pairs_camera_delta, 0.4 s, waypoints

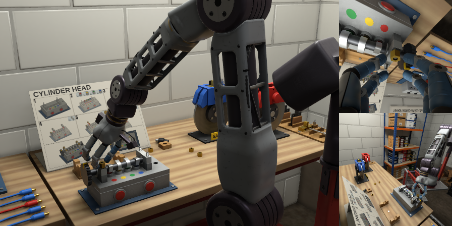R -210 132 1069, -42 76 50, -51 27 -82, 28, tips 18 -23 146, 18 22 146, -18 22 146, -18 -22 147. Base. Camera 591, -1 -95 -30

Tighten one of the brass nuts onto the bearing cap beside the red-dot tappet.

position x=+0 y=+1 z=-1 rotation rx=+0.0 ry=-2.9 rz=-1.0 grip=-6 thumb thumb_x=+0 thumb_y=+4 thumb_z=+0 index index_x=+0 index_y=-4 index_z=+0 middle middle_x=+0 middle_y=-4 middle_z=+0 ring ring_x=+0 ring_y=+5 ring_z=+0 | base forward=+0 left=+0 turn_left=+0.0
